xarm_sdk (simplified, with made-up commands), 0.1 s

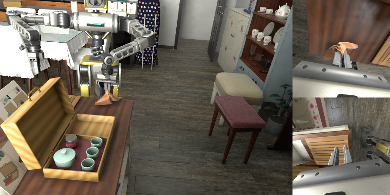R 351 -331 182, 10 0 -99, -99 0 -10, 16. L 461 100 102, 0 -1 -100, -12 -99 1, 6. Base. Camera 1645 204 726, -87 10 -48, 8 100 6
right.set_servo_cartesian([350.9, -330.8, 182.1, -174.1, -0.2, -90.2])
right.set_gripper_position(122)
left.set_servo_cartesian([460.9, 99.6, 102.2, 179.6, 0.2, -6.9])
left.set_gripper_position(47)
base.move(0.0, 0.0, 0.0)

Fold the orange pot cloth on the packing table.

right.set_servo_cartesian([350.9, -330.8, 182.0, -174.1, -0.2, -90.2])
left.set_servo_cartesian([480.5, 96.7, 97.8, 179.6, 0.0, -6.9])
left.set_gripper_position(44)
